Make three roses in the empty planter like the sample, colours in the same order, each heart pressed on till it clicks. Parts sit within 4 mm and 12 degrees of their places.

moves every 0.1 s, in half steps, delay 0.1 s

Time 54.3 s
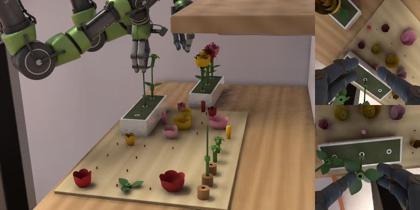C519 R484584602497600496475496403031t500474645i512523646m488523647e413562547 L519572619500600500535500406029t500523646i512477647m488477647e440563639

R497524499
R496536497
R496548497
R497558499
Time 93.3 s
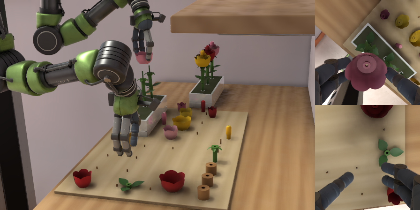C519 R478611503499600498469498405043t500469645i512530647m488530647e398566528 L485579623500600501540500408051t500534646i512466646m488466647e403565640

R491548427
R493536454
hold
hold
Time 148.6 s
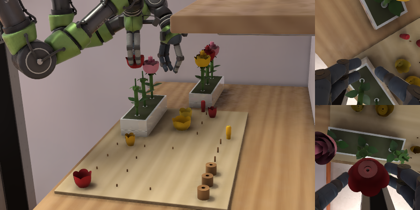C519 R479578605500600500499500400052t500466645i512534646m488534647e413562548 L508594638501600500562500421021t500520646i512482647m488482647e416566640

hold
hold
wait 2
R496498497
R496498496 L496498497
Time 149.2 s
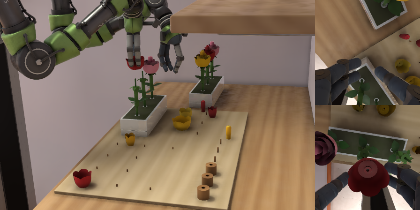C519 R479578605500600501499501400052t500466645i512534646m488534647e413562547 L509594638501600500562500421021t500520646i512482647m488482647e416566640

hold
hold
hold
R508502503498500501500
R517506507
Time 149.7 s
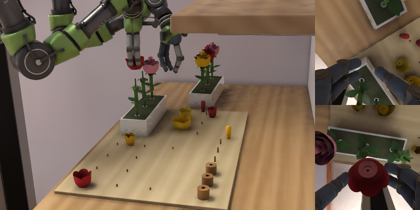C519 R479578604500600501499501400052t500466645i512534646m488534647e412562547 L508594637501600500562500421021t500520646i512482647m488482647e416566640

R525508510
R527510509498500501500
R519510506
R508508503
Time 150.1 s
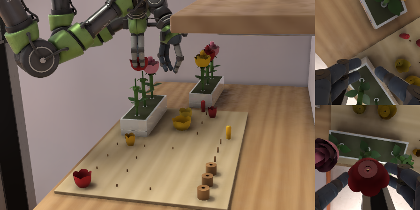C519 R483580606499600499499499400052t500466645i512534646m488534647e416561549 L508594637501600500562500421021t500520646i512482647m488482647e416566640

R500506500
R497508499
R498514496
R501518493
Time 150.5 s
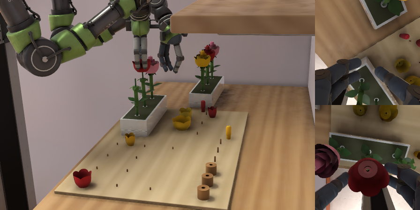C519 R484581606499600499499499400052t500466645i512534646m488534647e416561549 L508594637501600500562500421021t500520646i512482647m488482647e416566640

R505522491
R505526491
R503522492
R499518494
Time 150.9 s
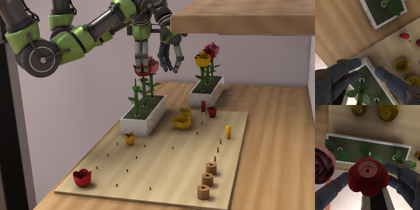C519 R485585605499600499499499400052t500466645i512534646m488534647e415561549 L508594637501600500562500421021t500520646i512482647m488482647e416566640

hold
hold
R497500499
hold
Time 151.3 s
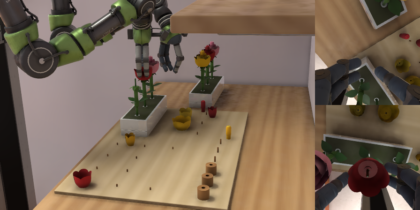C519 R485587605499600499499499400051t500466645i512534646m488534647e415562548 L508594637501600500562500421021t500520646i512482647m488482647e416566640

hold
R497498499t500502500i500499500m500498499
R497494499t500499500i500500501m500501500
R497478499t500498500i500502500m500502500
R503462496500502500500t500497500i500503500m500503500
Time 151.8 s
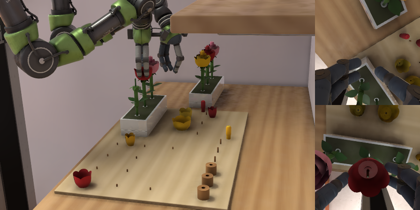C519 R485587605499600499499499400053t500465645i512535647m488535647e415562548 L508594637501600500562500421021t500520646i512482647m488482647e416566640

R522452485500512500500t500496500i500504499m500504500
R545456469500524500500t500494500i500505500m500506500
R566484457500536500500m500504500
R574520450500542500500
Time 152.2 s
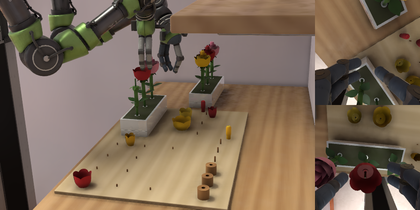C519 R492580601499600499487499401064t500459645i512540646m488540647e420560549 L508594637501600500562500421021t500520646i512482647m488482647e416566640

R572548451500546500500
R565560455501548497500
R556568459501548497500
R551572464501548497500
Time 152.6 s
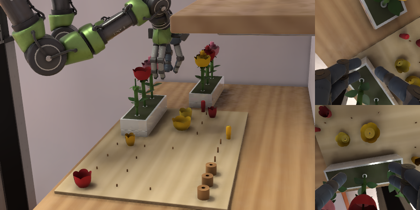C519 R503587594499600500464499407066t500458645i512541646m488541647e421560547 L509594637501600500562500421021t500520646i512482647m488482647e416566640

R546580466499546498500
R543586470499546498500
R536592473499544498500
R530594479501542497500
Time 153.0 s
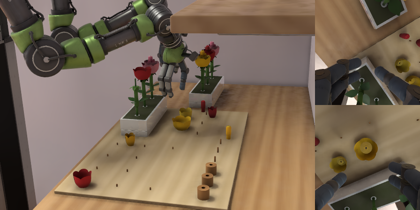C519 R512604588499600500437499422066t500458645i512541646m488541647e421560545 L508594637501600500562500421021t500520646i512482647m488482647e416566640

R519584484501534497500
R509570491499524498500
R502542495499514498500
hold
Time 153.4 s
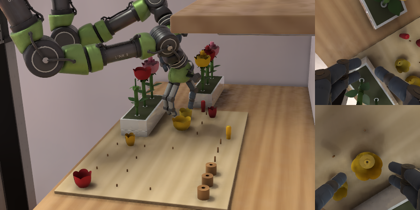C519 R514616586499600500426499433066t500458645i512541646m488541647e421560545 L508594637501600500562500421021t500520646i512482647m488482647e416566640

hold
hold
hold
R498508501
R498516501501500497500
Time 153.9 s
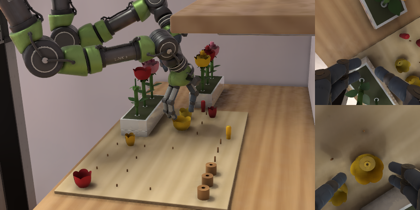C519 R515617586500600500424500435066t500458645i512541646m488541647e420560545 L508594637501600500562500421021t500520646i512482647m488482647e416566640

R498528501
R497534499
R497532499
R497524499
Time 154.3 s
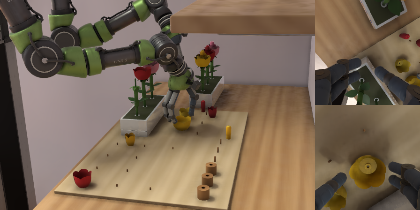C519 R515622586500600500424500435066t500458645i512541646m488541647e420560545 L508594637501600500562500421021t500520646i512482647m488482647e416566640

hold
R497504499
R497500499
hold
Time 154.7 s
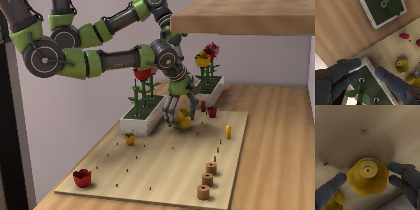C519 R515625587501600500424501434066t500458645i512541646m488541647e420560545 L508594637501600500562500421021t500520646i512482647m488482647e416566640

hold
Rt500505500i500495500m500495500 Lt500507500i500492500m500492500
Lt500515500i500485500m500485500
Rt500505500i500495500m500495500
Rt500505500i500495500m500495500 Li500491499
Rt500505500i500495500m500495500
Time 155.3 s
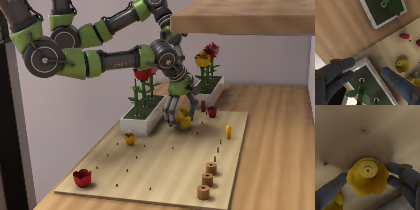C519 R515625586501600500424501434057t500463645i512537647m488537647e420560545 L508594637501600500562500421045t500532646i512470647m488470647e416566640

Rt500505500i500495500m500495500
Rt500501500i500499500m500499500
Rt500503499i500498499m500498499
R497488499 L501500493500502500500
R497470499t500504499m500497499 L503502483500510500500
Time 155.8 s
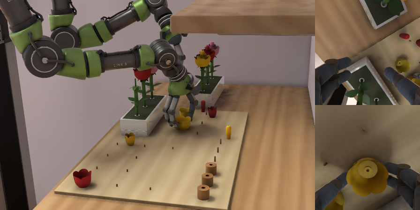C519 R515625586501600500424501434052t500465645i512534646m488534647e420560545 L508594637501600500562500421051t500535646i512467646m488467647e416566640

R496444500500498500500i500497500 L507508470500520500500
R493418499500496500500 L512516461500530500500
R486396498500494500500 L514522455500538500500
R477382498500492500500 L513528454500542500500
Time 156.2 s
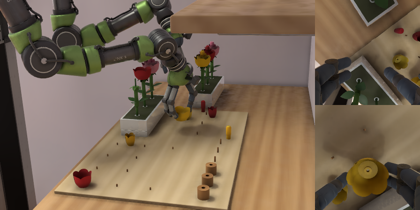C519 R514615587501600500425501433051t500465645i512534646m488534646e419561545 L510596632500600500552500414051t500535646i512466646m488467647e418566640

R464376500498490501500 L514528455500546500500
R451378500498488501500 L512528456500546500500
R437384500498488501500 L513528458500548500500
R424394500501488502500 L511528459500548500500
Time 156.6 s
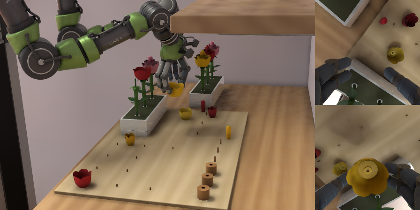C519 R507592587501600500430501429051t500465645i512534646m488534646e417562544 L513602624500600501523500403051t500535646i512466646m488467647e425566640

R409406500501488502500 L511528459500548500500
R395420500501488502500 L512528461500548500500
R386442500499488503500 L511530459500548500500
R383466502499490503500 L511532459500546500500
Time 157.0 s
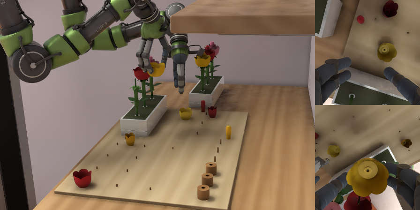C519 R493578587501600500434501425051t500465645i512534646m488534646e412563543 L515607618500600501498501400051t500535646i512466646m488467647e429565640

R396490502499492503500 L513534458500546500500
R420512501 L513536458498544501500
R453520499500496500500 L511534463498538501500
R478518500 L508534471500530500500
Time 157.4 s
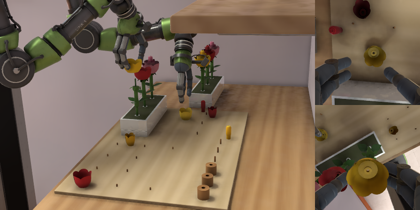C519 R477577587500600500438500422051t500465645i512534646m488534646e401565540 L518613611500600500472500404051t500535646i512466646m488467647e436564638

R491508500 L505524479500520500500
L501514488500512500500
L500504496
hold
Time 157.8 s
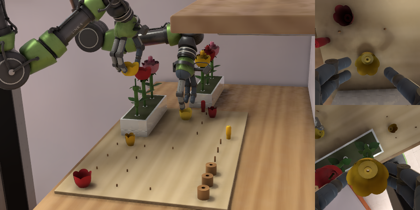C519 R475579587500600500438500421051t500465645i512534646m488534646e398566538 L519617608500600500460500408051t500535646i512466646m488467647e440563637

hold
hold
R507502492 L496506500
R515504486 L496514500499500498500
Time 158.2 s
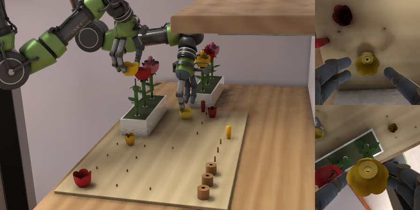C519 R475579587500600500438500421051t500465645i512534646m488534646e398566538 L519617608500600500460500408051t500535646i512466646m488467647e440563637

R522506480 L496524500
R522508480 L496530500
R513508487 L497528499
R507506492 L497522499
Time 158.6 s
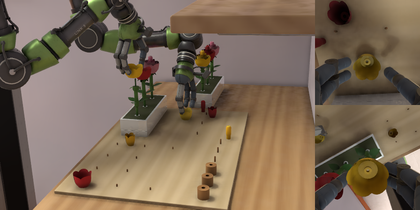C519 R479580584500600500438500421051t500465645i512534646m488534646e399566538 L518622608500600500460500408051t500535646i512466646m488467647e440563637

R501506497
R497510499
R496514500
R497518499
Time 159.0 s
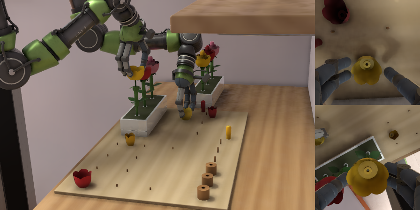C519 R480581584500600500438500421051t500465645i512534646m488534646e399566538 L518624608501600500460500408051t500535646i512466646m488467647e440563637

R497522499
R497526499
R497524499
R497518499
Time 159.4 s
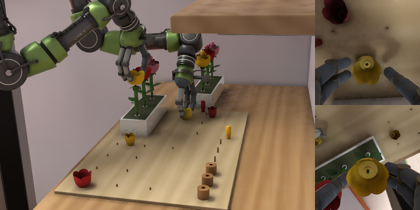C519 R479585583500600500438500421051t500465645i512534646m488534646e397566537 L518624608501600500460500408051t500535646i512466646m488467647e440563637

hold
hold
R498500501
hold
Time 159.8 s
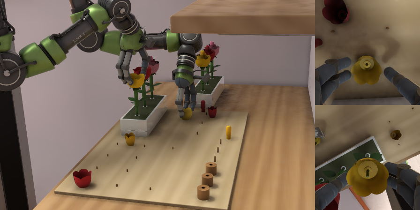C519 R479587583500600500438500421051t500465645i512534646m488534646e396566537 L518624608501600500460500408051t500535646i512466646m488467647e440563637

hold
hold
Rt500502500i500498500m500499500 Lt500494500i500505500m500505500
Rt500499500i500499500m500499500
Rt500498500i500502500m500502500 Lt500494500i500505500m500505500
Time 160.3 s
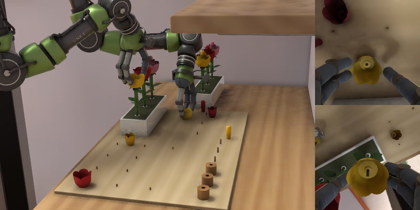C519 R480587584500600500438500421052t500465645i512534647m488534646e396566537 L518624608501600500460500408046t500532646i512469646m488469647e440563637

Rt500497500i500503500m500503500 Lt500494500i500505500m500506500
Rt500496500i500505500m500505500 Lt500494500i500505500m500505500
Rt500495500i500506500m500506500 Lt500499499i500505500m500501499
Ri500504500 Lt500496499i500501500m500503499
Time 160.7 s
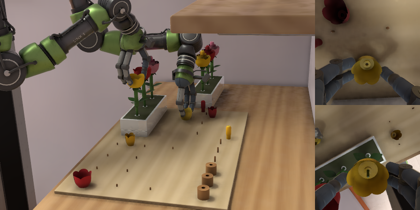C519 R480587584500600500438500421059t500461645i512538647m488537646e396566537 L518624608501600500460500408038t500527646i512473647m488473647e440563637

Lt500495498i500501499m500504499
hold
Rt500499500 Li500502499
R497488499 L497488499
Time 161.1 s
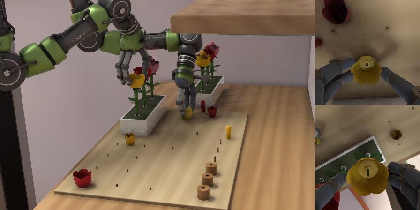C519 R480587584500600500438500421065t500459645i512540647m488541646e396566537 L518624608501600500460500408037t500527645i512472646m488472647e440563637

R497470499 L497470499500498500500
R494450487 L495444498500496500500
R485438465500502500500 L494418496500492500500
R474448435500504500500 L488396488500490500500
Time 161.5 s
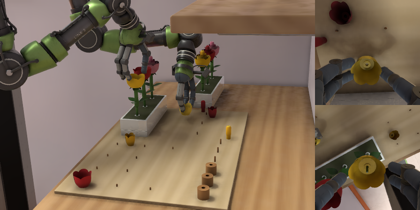C519 R479581582501600500438500421065t500458645i512540647m488541646e398566537 L518616608501600500462500407037t500527645i512472646m488472647e439564637

R464476404500506500500 L480382478500486500500
R457506385498506501500 L472380465500482500500
R455528377499508503500 L465384451501480502500
R456542379498508501500 L457392436501480502500
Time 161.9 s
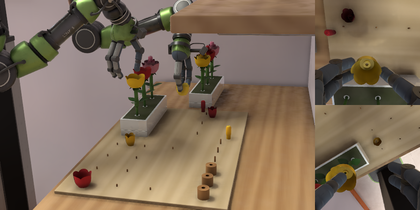C519 R473579564500600500435500424065t500458645i512540647m488541646e388566533 L514596603501600500471500404037t500527645i512472646m488472647e438564636

R457550381500508500500 L452402425501480502500
R457554385500508500500 L441414422498480501500
R457556385500508500500 L427424424498478501500
R458560387498510501500 L409438438498478501500
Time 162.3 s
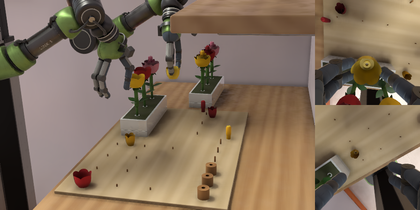C519 R467587546500600501432501426065t500458645i512540647m488541646e377566533 L507582591500600500481501402037t500527645i512472646m488472647e437564634

R459562389497510499500 L391450455500480500500
R457564390497510499500 L381466476500482500500
R458564392498508501500 L380482488498484501500
R460566391498508501500 L397500495498488501500
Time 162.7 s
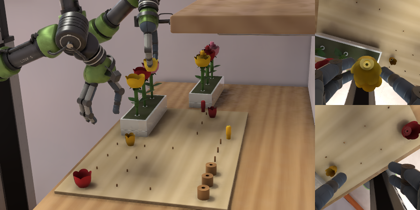C519 R460598527500600501428501430065t500458645i512540647m488541646e368564539 L489574584501600501493501400037t500527645i512472646m488472647e428565634

R460566392498508501500 L424518495498490501500
R461566394498508501500 L454522496
R464564400498506501500 L476516496
R470558412498504501500
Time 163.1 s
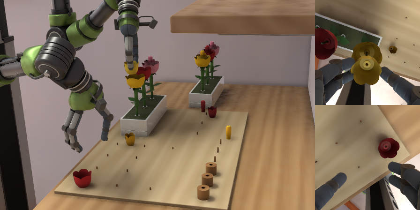C519 R453609508500600501425501434065t500458645i512540647m488541646e370563546 L476576583500600500499500400037t500527645i512472646m488472647e416566641

R476546429
R483530452498502501500
R488516475
R494504492
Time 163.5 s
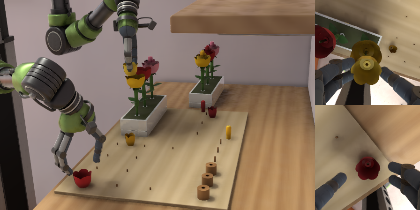C519 R449617497500600501424500435065t500458645i512540647m488541646e376564547 L476577582500600500499500400037t500527645i512472646m488472647e415566641

hold
hold
hold
hold
hold
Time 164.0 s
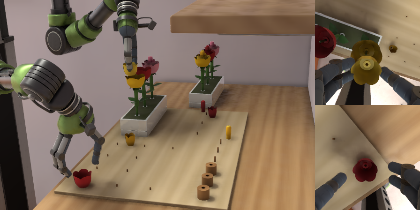C519 R449617496499600500424500435065t500458645i512540647m488541646e376564547 L476577583500600500499500400037t500527645i512472646m488472647e415566641

R499500503 L498500501
hold
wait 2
R501502506499500498500t500504500i500496500m500496500 L511508504503500501500
R501506511t500505500i500495500m500495500 L521514505504500500500
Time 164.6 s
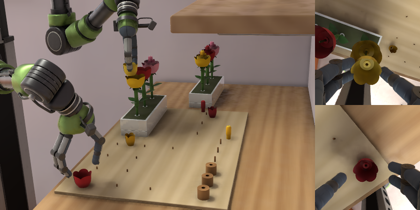C519 R449617496500600500424500435064t500459645i512540647m488540646e376564547 L476577583500600500499500400037t500527645i512472646m488472647e415566641

R501512511t500505500i500495500m500495500 L521516505504500500500
R499516507t500501500i500499500m500499500 L511512504
R499522503t500504500i500497500m500497500 L504510503
R498524501t500503500m500497500 L498510501
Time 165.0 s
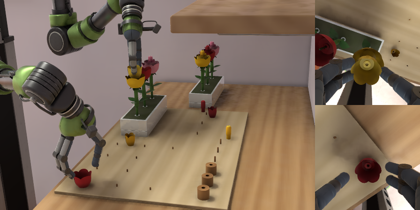C519 R450620498500600500424500435056t500463645i512536647m488536646e375564547 L479580583500600502499502400037t500527645i512472646m488472647e417566640

R498522501 L498514501
R498516501 L496516502
L498516501
R498504501 L498514501
